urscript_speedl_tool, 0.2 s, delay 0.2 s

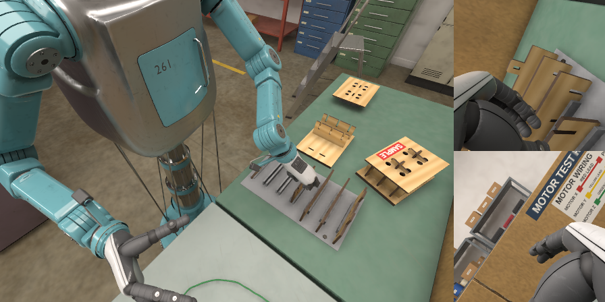R -75 360 105, 98 -16 14, 15 4 -99, 96, tips 15 -12 123, 21 106 124, 4 106 125. L 222 596 398, 25 92 30, -75 -1 66, 17, tips 15 -31 125, 21 -62 125, 4 -63 125. Base. Camera 1587, -2 74 67, 100 2 0

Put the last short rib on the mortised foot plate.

speedl(in_tool([0.000, 0.000, 0.000, 0.00, 0.00, 0.00]), a=5) # right
rq_move(0) # right
set_thumb([0.000, 0.000, 0.000]) # right
set_index([0.000, 0.000, 0.000]) # right
set_middle([0.000, 0.000, 0.000]) # right
speedl(in_tool([0.000, -0.001, 0.068, 0.00, 0.00, 0.00]), a=5) # left
rq_move(209) # left
set_thumb([0.000, 0.000, 0.000]) # left
set_index([0.000, 0.000, 0.000]) # left
set_middle([0.000, 0.000, 0.000]) # left
set_base([0.000, 0.000, 0.00])
